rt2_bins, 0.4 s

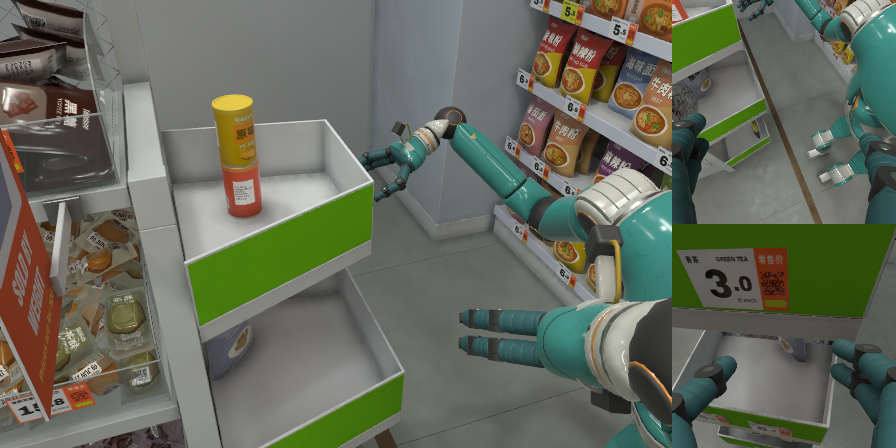R 315 -658 352, 90 19 -39, 20 -98 -1, 82, tips 0 -50 145, 12 49 147, -12 49 147. L 405 29 594, -28 -68 -68, -92 39 -2, 126, tips 0 75 145, 12 -74 147, -12 -74 147. Camera 700 306 963, -26 -78 -57, -95 32 -1

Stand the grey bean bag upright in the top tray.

0 127 128 95 128 128 128 90 128 128 128 128 128 128 128 128 128 128 128 94 128 128 128 0 128 128 128 128 128 128 128 128 128
